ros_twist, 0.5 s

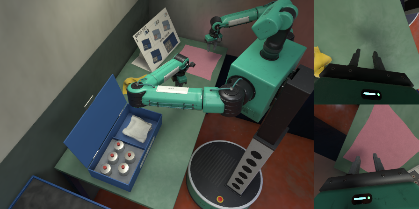R 515 -369 981, -1 0 -100, 47 88 0, 38. L 453 88 999, -1 1 -100, -88 47 1, 38. Base. Camera -140 946 2135, 42 -46 -78, -75 -66 -1

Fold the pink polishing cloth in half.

right_twist: {linear: {x: -0.006, y: -0.069, z: -0.024}, angular: {x: 0.00, y: 0.01, z: -0.45}}
right_gripper: {position: 0.038}
left_twist: {linear: {x: -0.021, y: -0.188, z: -0.019}, angular: {x: -0.01, y: 0.00, z: 0.47}}
left_gripper: {position: 0.038}
cmd_vel: {linear: {x: 0.000, y: 0.000}, angular: {z: 0.000}}
